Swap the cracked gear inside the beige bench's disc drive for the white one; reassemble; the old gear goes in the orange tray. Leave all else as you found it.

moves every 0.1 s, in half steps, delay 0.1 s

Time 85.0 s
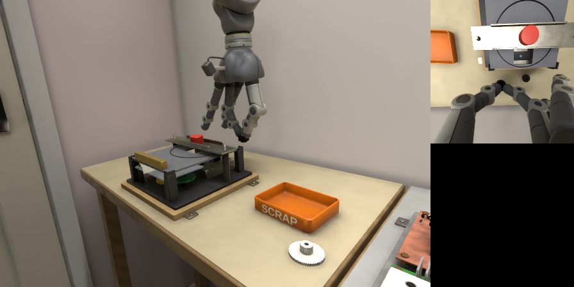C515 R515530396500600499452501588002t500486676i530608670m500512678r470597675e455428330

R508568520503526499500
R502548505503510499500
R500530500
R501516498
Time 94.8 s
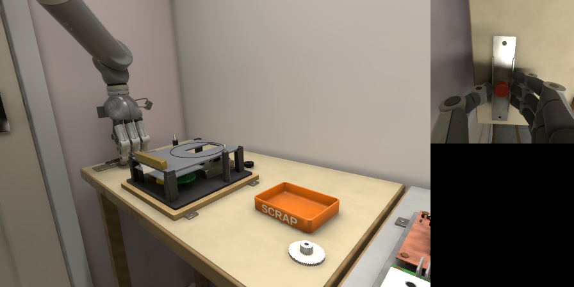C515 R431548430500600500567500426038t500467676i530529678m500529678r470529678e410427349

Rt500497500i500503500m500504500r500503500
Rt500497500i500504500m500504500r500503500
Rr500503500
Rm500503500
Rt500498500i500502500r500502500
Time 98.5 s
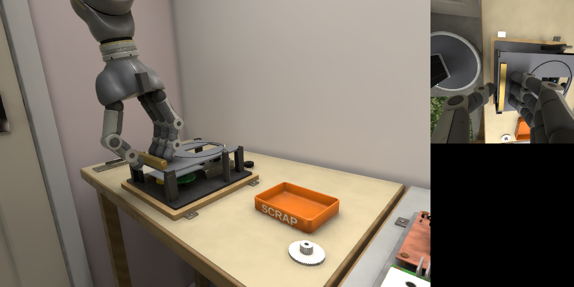C515 R464530365510599509574487566027t500475675i530525678m500525678r470524678e413404292

Rt500503500i500497500m500496500r500496500
Rt500503501i500497501m500496501r500496501
Ri500496500
Rt500504500i500496500m500495500r500495500
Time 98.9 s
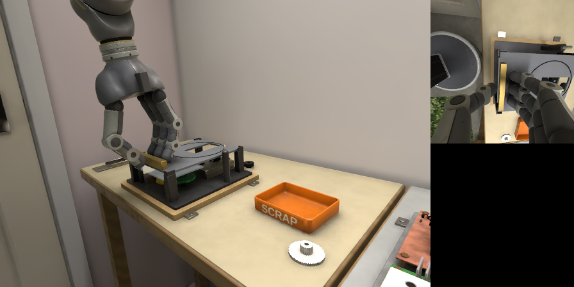C515 R464530365510599509574486566019t500478676i530522678m500521678r470520678e413404292

Rt500505500i500495500m500494500r500494500
Ri500495500m500494500r500494500
Rt500504500i500495500m500495500r500494500
Rt500499500i500495500m500494500r500494500
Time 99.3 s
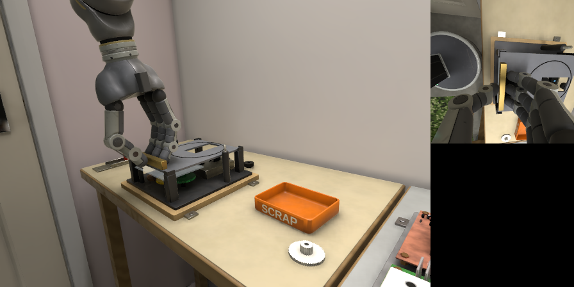C515 R464530365510599509574486566010t500482676i530517678m500515679r470515679e413404292

Rt500499500i500495500m500499499r500499499
Ri500495500
Rt500501500i500499500m500498499r500497499
Rt500510496i500496498m500493498r500492498
Rt500518492i500492496m500488496r500488496
Rt500524489i500488495m500486495r500485494
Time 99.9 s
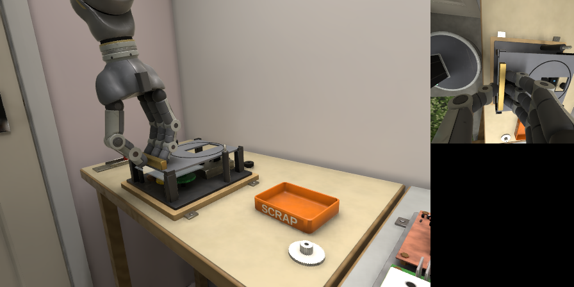C515 R465530365510599509574486566007t500483675i530513678m500513678r470513678e413404292

hold
R499494497503500499500i500489495
R501488498503500497500
R500472500503500497500
R499456502503498497500
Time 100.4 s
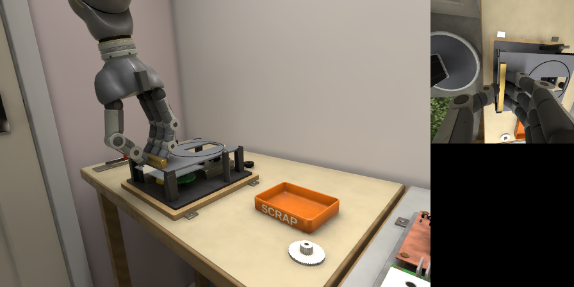C515 R465528365512599510573485566006t500483675i530513678m500513678r470513678e412404288

R505442510503492497500
R508434524501484498500
R516448544500474500500
R522470561500462500500
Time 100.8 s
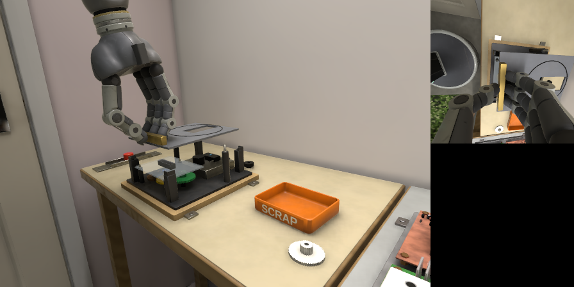C515 R466515369512598513567482572006t500483675i530513678m500513678r470512678e411404286

R531496578500450500500
R535512590500442500500
R539520597500440500500
R537522597503440499500
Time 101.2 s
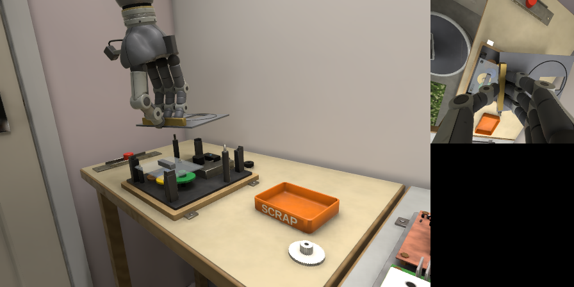C515 R472515387506599515534484593006t500483675i530513678m500513678r470512678e418406306

R537522597503438499500
R537524595503438499500
R537528597502440501500
R536532594502440501500
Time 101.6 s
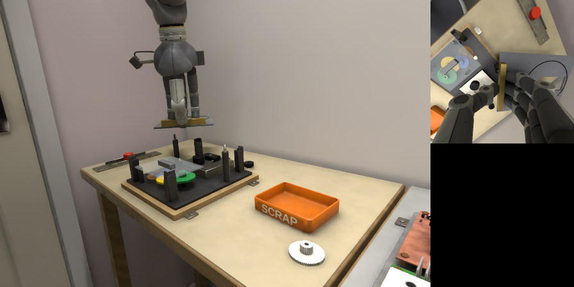C515 R480520408498599516487484598006t500483675i530513678m500513678r470512678e430415326

R534540592504442500500
R532550586504446500500
R530562575503452499500
R524572562503460499500
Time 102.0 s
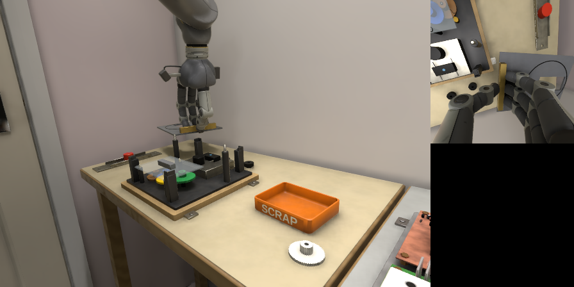C515 R488530428491599514448483584006t500483675i530513678m500513678r470512678e444431343

R515572540503474499500
R508562520503488499500
R502542507
R502524501
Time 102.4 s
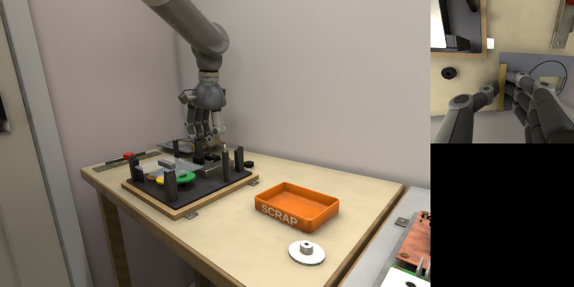C515 R491545436489599512434483573006t500483675i530513678m500513678r470512678e449440350

R501510498502500501500
hold
hold
hold
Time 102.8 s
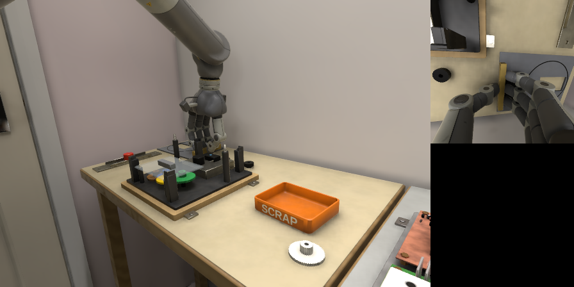C515 R491547436488598513434483573006t500483675i530513678m500513678r470512678e450441350

R500500500t500511496i500494498m500493498r500493498
Rt500499500i500499500m500499500r500499500
Rt500498500i500502500m500501500r500501500
Rt500497500i500503500m500503500r500503500
Rt500497499i500503499m500503499r500503499
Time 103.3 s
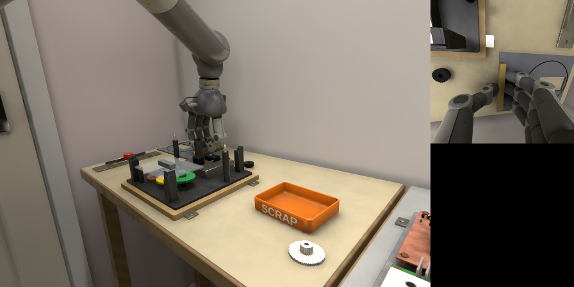C515 R491547436488598513434482573010t500481676i530515678m500514679r470514679e450441350

Rt500498500
Rt500498500m500502500
Rt500500501i500502500m500503500r500504500
R501494498
R501484498
